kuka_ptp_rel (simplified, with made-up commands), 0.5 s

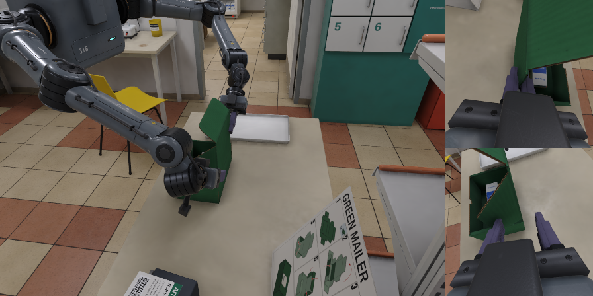R joints 81 25 -113 35 -50 71 20, 623 -200 161, -12 81 -58, 99 15 0, 57. L joints 79 39 -106 88 -18 19 65, 566 37 161, 16 -80 -57, -98 -20 0, 8. Torso joints 489. Base. Camera 963 -779 722, -38 72 -58, 90 44 -3

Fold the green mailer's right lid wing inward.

R: PTP_REL {A1 0.94, A2 -2.93, A3 -0.97, A4 3.76, A5 -0.25, A6 -0.86, A7 -0.95}
R: GRIP(17.6)
L: GRIP(0.0)
